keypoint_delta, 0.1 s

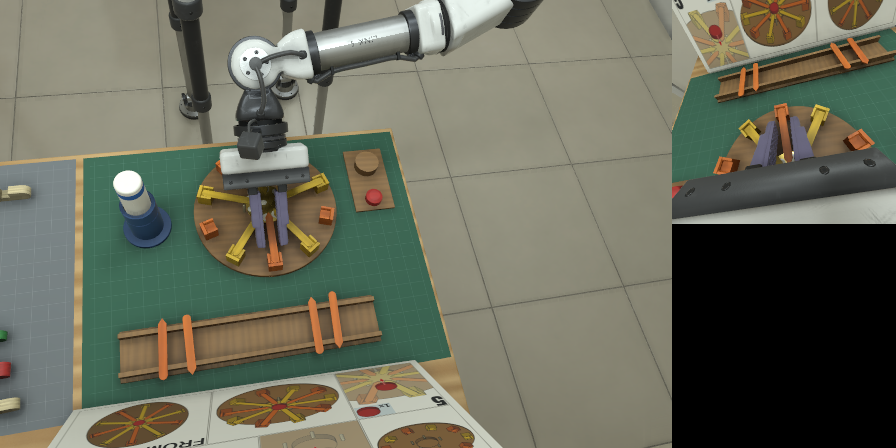R -6 663 293, 14 63 -76, -98 0 -18, 19. Camera 694, 11 90 43, 99 -12 0

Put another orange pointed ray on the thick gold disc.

R501488499499501500499501500
